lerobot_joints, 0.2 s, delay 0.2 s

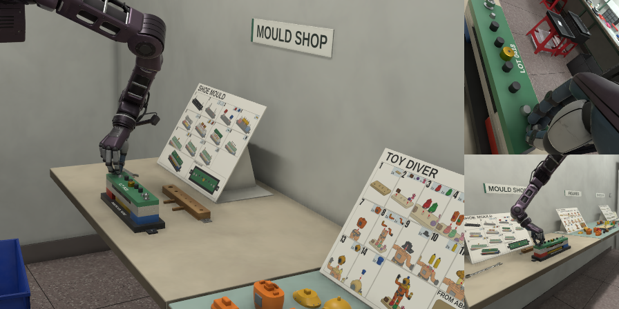R joints 68 23 -127 83 99 -72 -144, 322 -152 87, 0 -1 -100, -92 -40 1, 7, tips 12 27 105, 20 46 105, 6 48 106, -8 35 51, -18 34 46. Torso joints 852. Base. Camera -592 -1534 594, 67 69 -27, 72 -69 4
{"j1.pos": 68.2, "j2.pos": 23.1, "j3.pos": -127.1, "j4.pos": 82.6, "j5.pos": 98.7, "j6.pos": -72.4, "j7.pos": -144.3, "grip.pos": 9, "thumb_x.pos": 12.0, "thumb_y.pos": 27.4, "thumb_z.pos": 104.7, "index_x.pos": 19.6, "index_y.pos": 45.8, "index_z.pos": 105.3, "middle_x.pos": 5.6, "middle_y.pos": 48.3, "middle_z.pos": 105.7, "ring_x.pos": -8.0, "ring_y.pos": 34.6, "ring_z.pos": 51.1, "little_x.pos": -17.7, "little_y.pos": 33.7, "little_z.pos": 46.3, "t1.pos": 852.3, "forward.pos": 0.0, "left.pos": 0.0, "turn_left.pos": 0.0}

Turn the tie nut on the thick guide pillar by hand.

{"j1.pos": 64.0, "j2.pos": 36.1, "j3.pos": -118.5, "j4.pos": 82.1, "j5.pos": 113.6, "j6.pos": -57.9, "j7.pos": -121.8, "grip.pos": 0, "thumb_x.pos": 13.5, "thumb_y.pos": 31.9, "thumb_z.pos": 103.4, "index_x.pos": 19.4, "index_y.pos": 44.4, "index_z.pos": 105.2, "middle_x.pos": 5.5, "middle_y.pos": 43.9, "middle_z.pos": 103.6, "ring_x.pos": -8.0, "ring_y.pos": 34.9, "ring_z.pos": 50.9, "little_x.pos": -17.5, "little_y.pos": 33.8, "little_z.pos": 46.1, "t1.pos": 852.7, "forward.pos": 0.0, "left.pos": -0.1, "turn_left.pos": 0.0}
